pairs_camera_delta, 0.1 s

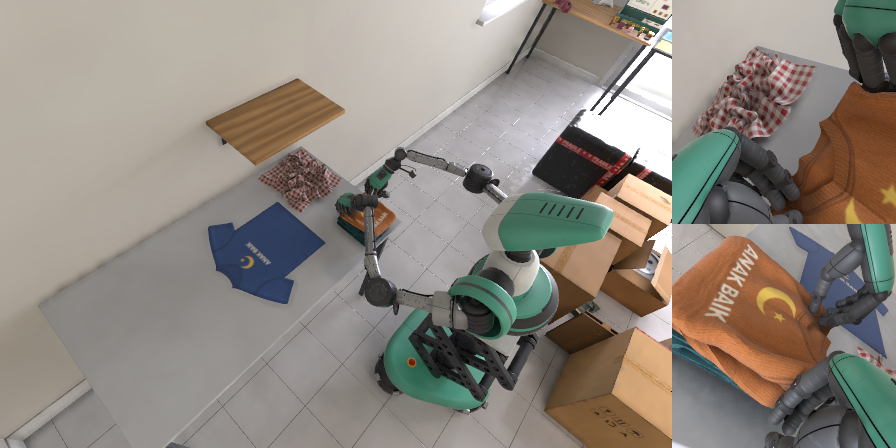R 178 -123 1562, -11 58 80, -76 47 -45, 5, tips 15 37 125, 21 57 125, 4 56 125, -13 57 122, -28 59 109. L 54 -52 1469, -13 58 80, 47 75 -47, 7, tips 14 -35 124, 21 -57 125, 4 -57 125, -12 -57 122, -28 -59 109. Base. Camera 1225, 11 -58 -80

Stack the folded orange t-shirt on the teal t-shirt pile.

R: position x=+8 y=-7 z=+6 rotation rx=+0.0 ry=+0.2 rz=+0.1 grip=+5 thumb thumb_x=+0 thumb_y=-1 thumb_z=+0 index index_x=+0 index_y=+0 index_z=+0 middle middle_x=+0 middle_y=+7 middle_z=+2 ring ring_x=+0 ring_y=+0 ring_z=+0 little little_x=+0 little_y=+1 little_z=+0 | L: position x=-1 y=+0 z=+1 rotation rx=+0.0 ry=+0.1 rz=-0.1 grip=-1 thumb thumb_x=+2 thumb_y=-1 thumb_z=+0 index index_x=+0 index_y=+0 index_z=+0 middle middle_x=+0 middle_y=-2 middle_z=+0 ring ring_x=+0 ring_y=-1 ring_z=+0 little little_x=+0 little_y=-1 little_z=+0 | base forward=+0 left=+0 turn_left=+0.0
